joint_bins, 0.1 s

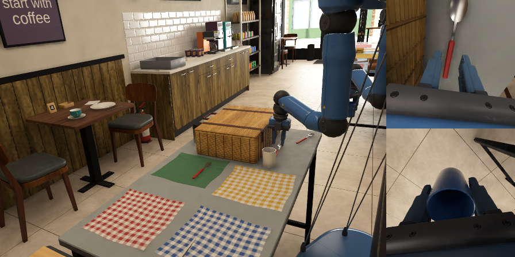R joints 39 -4 115 0 -111 -28, 329 -420 904, 0 0 -100, 19 98 0, 59. L joints -15 -9 112 -2 -100 131, 377 141 857, 5 2 -100, -89 -44 -5, 31. Torso joints 747. Base. Camera -510 1225 1451, 78 -52 -34, -57 -82 -7

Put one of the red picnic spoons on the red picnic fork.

128 128 128 128 128 128 153 129 128 124 128 132 128 84 128 128 128 128
